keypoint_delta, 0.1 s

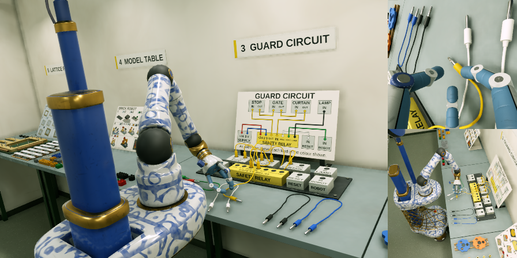R 73 532 1171, 48 64 -60, -41 77 49, 30, tips 0 -23 147, 20 11 147, -20 11 146. Base. Camera 1322, -3 24 97, 99 12 0

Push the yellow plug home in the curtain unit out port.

R502507494503497498499504502i500500500m499500500 B500500500
